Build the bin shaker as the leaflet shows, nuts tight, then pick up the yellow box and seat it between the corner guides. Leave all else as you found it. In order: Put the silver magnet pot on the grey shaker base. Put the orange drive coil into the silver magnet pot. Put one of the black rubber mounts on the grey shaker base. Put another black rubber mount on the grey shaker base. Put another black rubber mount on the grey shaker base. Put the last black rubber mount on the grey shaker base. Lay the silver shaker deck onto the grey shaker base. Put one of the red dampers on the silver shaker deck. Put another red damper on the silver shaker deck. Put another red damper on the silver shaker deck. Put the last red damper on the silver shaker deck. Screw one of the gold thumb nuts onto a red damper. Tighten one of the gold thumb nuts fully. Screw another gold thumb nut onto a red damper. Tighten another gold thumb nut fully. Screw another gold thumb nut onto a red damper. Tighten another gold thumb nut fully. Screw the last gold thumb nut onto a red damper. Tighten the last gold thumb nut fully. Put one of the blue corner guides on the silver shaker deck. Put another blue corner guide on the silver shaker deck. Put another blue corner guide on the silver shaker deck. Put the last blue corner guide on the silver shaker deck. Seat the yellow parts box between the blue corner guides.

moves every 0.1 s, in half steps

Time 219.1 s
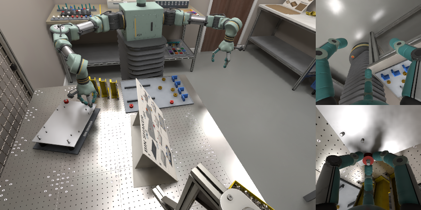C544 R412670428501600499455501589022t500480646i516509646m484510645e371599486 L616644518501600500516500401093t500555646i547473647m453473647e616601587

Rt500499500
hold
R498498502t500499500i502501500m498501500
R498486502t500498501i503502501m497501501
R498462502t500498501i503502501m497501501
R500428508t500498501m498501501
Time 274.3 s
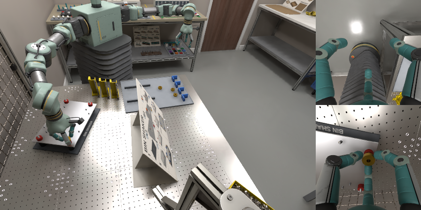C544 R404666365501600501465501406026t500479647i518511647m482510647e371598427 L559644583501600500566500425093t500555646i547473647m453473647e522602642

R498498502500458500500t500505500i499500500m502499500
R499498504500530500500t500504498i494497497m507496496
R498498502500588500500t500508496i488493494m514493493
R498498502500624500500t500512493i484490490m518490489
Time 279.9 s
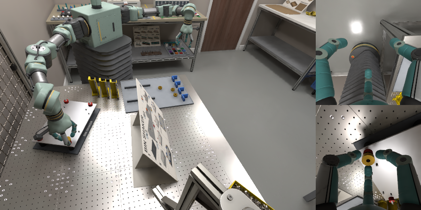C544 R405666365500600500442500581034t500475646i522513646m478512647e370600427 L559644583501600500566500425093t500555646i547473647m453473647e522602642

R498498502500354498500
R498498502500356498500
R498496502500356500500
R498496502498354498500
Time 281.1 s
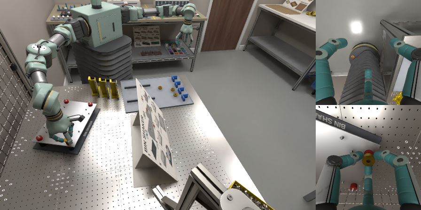C544 R404666365501600500476501403025t500479647i518510647m482510647e371599427 L559644583501600500566500425093t500555646i547473647m453473647e522602642

R498496502500562500500t500502499i499499499m502499499
R499498504502610502500t500507497i493496496m507496496
R499498504502634500500t500510496i489495494m512493494
R499498504500642500500i488495495m512492494
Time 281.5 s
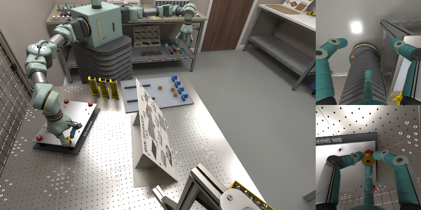C544 R405667365501600501427501432023t500481646i517509646m483511646e371599427 L559644583501600500566500425093t500555646i547473647m453473647e522602642

R499496504500644500500t500510496i487494494m513491493
R498496502500646502500t500511496i486493493m514490493e511498502
R498496502502646500500t500512495i484492492m515489492
R498496502500646500500
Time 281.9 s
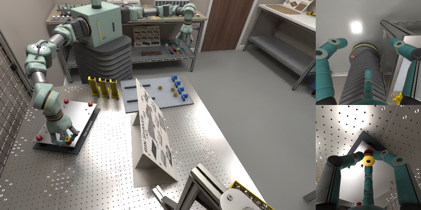C544 R405667365501600500400501508022t500481646i517509646m484510646e371599427 L559644583501600500566500425093t500555646i547473647m453473647e522602642

R499496504500644500500
R499496504500644502500m516490491
R499496504502644502500
R499496504500646502500
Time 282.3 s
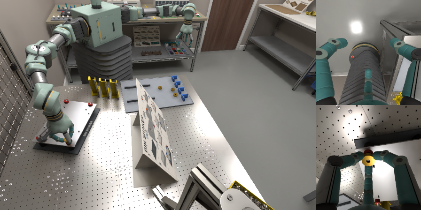C544 R404667365500600500431500572022t500481646i517509646m484510646e371600427 L559644583501600500566500425093t500555646i547473647m453473647e522602642

R499496504500646500500
R499496504500646500500
R499496504500644500500
R499496504502644500500
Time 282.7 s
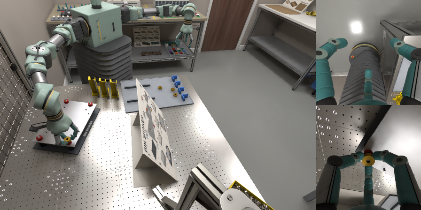C544 R404667365500600500517500599022t500481646i517509646m484510646e370600427 L559644583501600500566500425093t500555646i547473647m453473647e522602642

R499496504502644500500
R499496504502646500500
R499496504500646502500
R499496504500646502500
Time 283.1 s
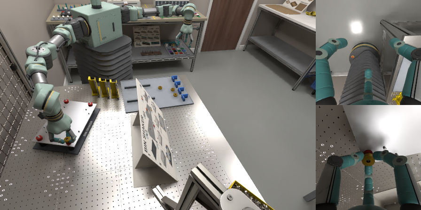C544 R404667365500600500584500554022t500481646i517509646m484510646e371601427 L559644583501600500566500425093t500555646i547473647m453473647e522602642

R499496504500644502500
R499496504502644500500
R498496502502646500500
R498496502500646500500
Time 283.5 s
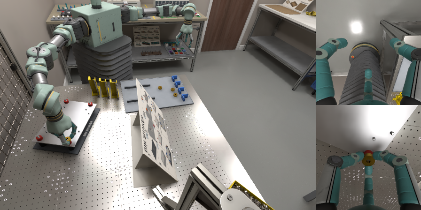C544 R404667365500600501597500474022t500481646i517509646m484510646e371602427 L559644583501600500566500425093t500555646i547473647m453473647e522602642

R499496504500646500500e510500498
R499496504500644500500
R498496502500644500500t500513494i484493492
R498496502500622500500t500507497i492497496m508495496
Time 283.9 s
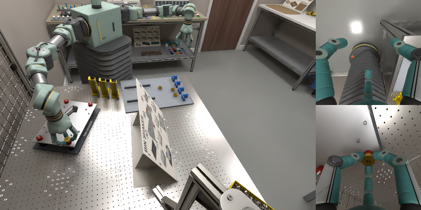C544 R404667365501600501547501412022t500481646i517509646m484510646e371602427 L559644583501600500566500425093t500555646i547473647m453473647e522602642

R498496502500580500500t500501500i500499500m501500500
Rt500498500i501501500m499501500
R498498502500514500500t500497500i502501500m498501500
R499498504t500497500i502502500m497501500
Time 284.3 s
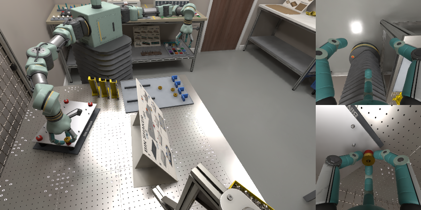C544 R404667365501600501523501403027t500479646i519510646m482512647e371602427 L559644583501600500566500425093t500555646i547473647m453473647e522602642

Rt500497500i503502500m496501500
Ri502502500
Rt500498500
R498496502500492500500i501501500
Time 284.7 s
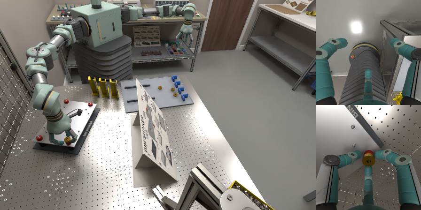C544 R404667365501600501522501403033t500476647i521512646m479513647e371602427 L559644583501600500566500425093t500555646i547473647m453473647e522602642

R498496502500456500500t500499500m499500500
R498496502500412498500
R498496502500380498500
R498498502500366498500
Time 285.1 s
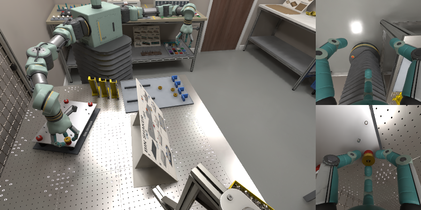C544 R404667365501600501565500424035t500475647i522512646m478513647e371602427 L559644583501600500566500425093t500555646i547473647m453473647e522602642

R499498504498364500500
R499498504498362500500
R499496504498362500500
R498496502500362500500
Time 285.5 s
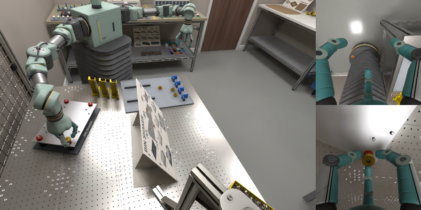C544 R404667365500600501598500483035t500475647i522512646m478513647e371602427 L559644583501600500566500425093t500555646i547473647m453473647e522602642

R498496502500362500500
R501496504500362498500
R499496504498362498500
R499498504498362498500
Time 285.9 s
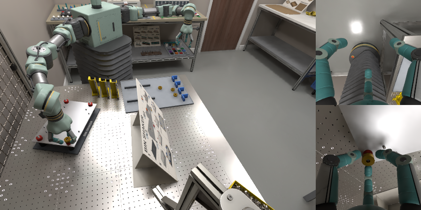C544 R405667365500600500575500566035t500475647i522512646m478513647e371601427 L559644583501600500566500425093t500555646i547473647m453473647e522602642

R498498502498362500500
R498498502500362500500
R498496502500362500500
R498496502500362500500
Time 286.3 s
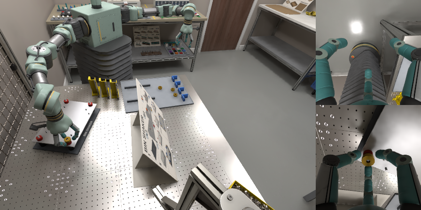C544 R404667365500600500506500600035t500475647i522512646m478513647e371601427 L559644583501600500566500425093t500555646i547473647m453473647e522602642

R498496502498362498500
R499496504498362498500
R499496504500362498500
R499496504500362500500
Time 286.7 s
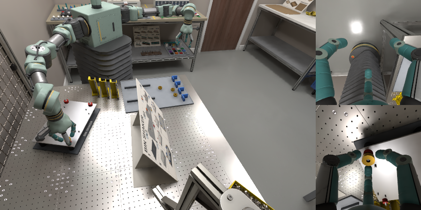C544 R404667365501600500433500575035t500475647i522512646m478513647e370600427 L559644583501600500566500425093t500555646i547473647m453473647e522602642

R498498502500362500500
R498498502498362498500
R498496502498362498500
R496496503500362498500
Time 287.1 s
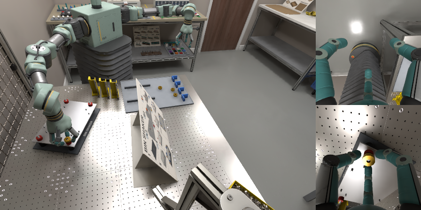C544 R405667365501600500400501505035t500475647i522512646m478513647e370600427 L559644583501600500566500425093t500555646i547473647m453473647e522602642

R498496502500362500500
R498496502500362500500t500504500i496498500m504498500
R501496504498362500500t500505500m505497500
R499496504498370498500t500508500i493496500m505497500
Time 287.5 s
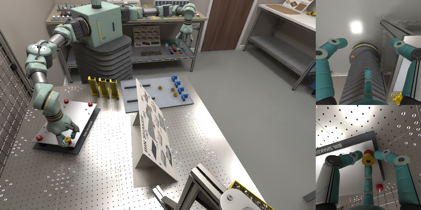C544 R405667365501600501420501440029t500478647i520511647m480511647e371599427 L559644583501600500566500425093t500555646i547473647m453473647e522602642

R499498504500406498500t500505500i496498500m505497500
Rt500501500i499500500m502499499
R498498502500482500500t500509495i488493493m513493493
Rt500519490i477486485m524487485
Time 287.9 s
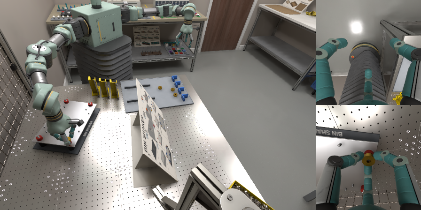C544 R405667365501600501451501413022t500481646i516510646m483509646e371599427 L559644583501600500566500425093t500555646i547473647m453473647e522602642

Rt500519490i477485485m525488485
R498496502500506500500t500517491i480486487m523489486
R498494502500542500500m523489487
R498496502500584500500
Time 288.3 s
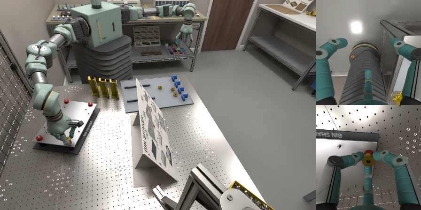C544 R404667365501600501446501416021t500482646i516509646m484509646e371599427 L559644583501600500566500425093t500555646i547473647m453473647e522602642

R498496502500618500500m522489487
R498496502500632500500t500519490i476487485m524487485
R498496502500636500500t500522488i473485482m527485482
R498496502500636500500t500524486i471484479m529483479e508498498
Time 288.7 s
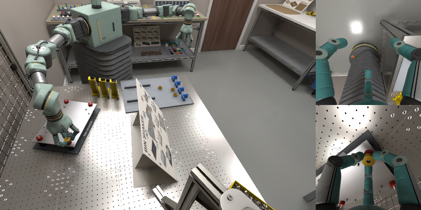C544 R405667365501600500405501470021t500482646i517509646m484509646e371600427 L559644583501600500566500425093t500555646i547473647m453473647e522602642

R498496502500636502500
R498496502500636502500
R498496502500636500500
R496496503500636500500
